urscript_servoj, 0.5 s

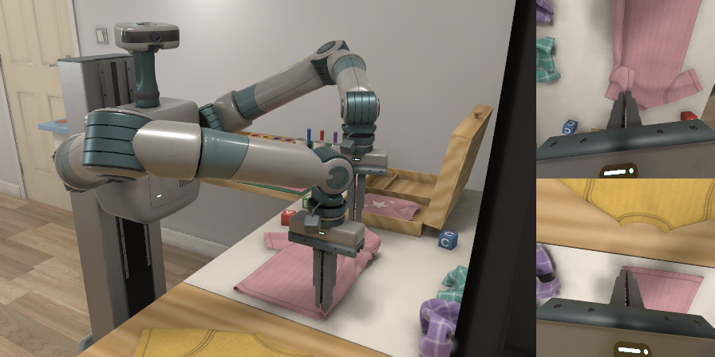R joints 114 30 -119 87 -68 76 -41, 672 -200 36, 0 1 -100, -100 0 0, 3. L joints 120 15 -116 87 -60 76 -14, 633 47 97, 1 0 -100, -97 -25 -1, 4. Torso joints 465. Base. Camera 980 -897 549, -49 80 -33, 85 52 -1
servoj([1.9961, 0.5248, -2.0699, 1.5187, -1.1811, 1.3265, -0.7185]) # right
rq_move(248) # right
servoj([2.0946, 0.2697, -2.0160, 1.5189, -1.0534, 1.3347, -0.2460]) # left
rq_move(246) # left
set_torso([0.465])
set_base([0.000, 0.000, 0.0000])

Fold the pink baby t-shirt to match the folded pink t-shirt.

servoj([1.9973, 0.5351, -2.0734, 1.5477, -1.1893, 1.3163, -0.7017]) # right
rq_move(254) # right
servoj([2.1046, 0.2841, -2.0845, 1.6851, -1.0771, 1.2045, 0.0821]) # left
rq_move(243) # left
